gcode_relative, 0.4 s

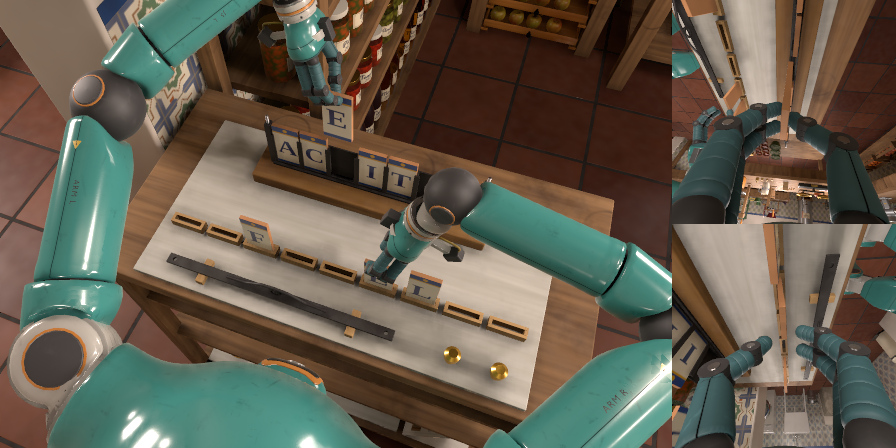R 414 -48 158, 0 34 -94, -100 0 0, 26, tips 0 -22 146, 12 21 146, -12 21 146. L 603 109 290, -7 -35 -93, 100 -1 -7, 2, tips 0 11 145, 12 -8 146, -12 -9 146. Base. Camera 27 -136 941, 46 20 -86, 36 -93 -2

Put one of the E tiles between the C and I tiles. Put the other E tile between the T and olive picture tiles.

T1 G91 G1 X0.0 Y-0.4 Z-7.1
T2 G91 G1 X4.1 Y-4.6 Z-10.6 A0.0 B0.0 C0.0 S0.0
